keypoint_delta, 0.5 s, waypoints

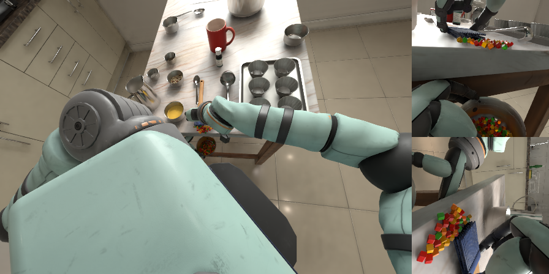R -108 431 264, 2 79 61, -100 0 3, 20, tips 12 17 104, 12 61 105, 5 38 54. L -105 532 169, 79 60 -17, -20 -1 -98, 76, tips 13 7 104, 18 -83 105, 3 -80 106. Head 52 60. Camera 1242, -18 92 36, 98 19 0

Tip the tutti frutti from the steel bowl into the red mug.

R500500500485501500515501499t500508499i502492498m500500500 L491502506498499506499499475t500481503i499515501m500506500 E500500
